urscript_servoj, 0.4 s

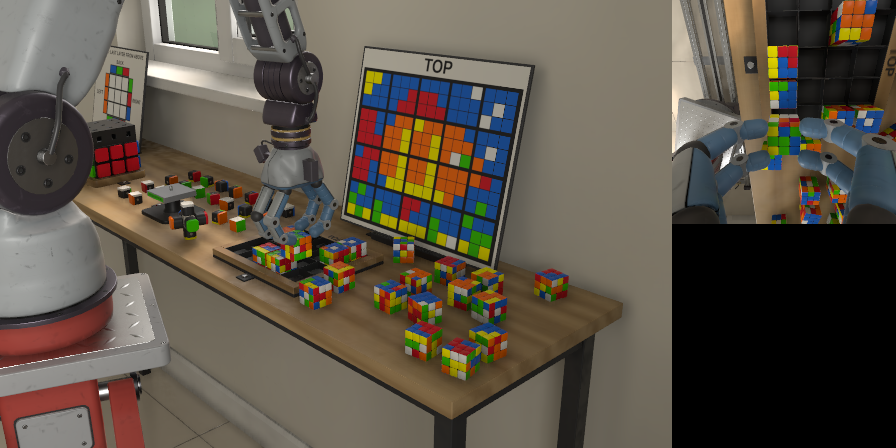R joints 59 30 127 -1 23 10, 502 -367 859, 0 0 -100, 38 -93 0, 29, tips 18 -22 130, 18 23 130, -18 22 130, -18 -23 131. Torso joints 415. Base. Camera -568 -62 1286, 89 -31 -34, -34 -94 -2
servoj([1.0232, 0.5270, 2.2186, -0.0119, 0.3972, 0.1712])
rq_move(197)
set_thumb([0.018, -0.022, 0.130])
set_index([0.018, 0.023, 0.130])
set_middle([-0.018, 0.022, 0.130])
set_ring([-0.018, -0.023, 0.131])
set_torso([0.415])
set_base([0.000, 0.000, 0.0000])

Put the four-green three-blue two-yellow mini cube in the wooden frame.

servoj([1.0217, 0.5758, 2.2187, -0.0119, 0.3483, 0.1561])
rq_move(227)
set_thumb([0.018, -0.018, 0.128])
set_index([0.018, 0.015, 0.126])
set_middle([-0.018, 0.015, 0.127])
set_ring([-0.018, -0.015, 0.127])
set_base([0.000, 0.000, 0.0001])
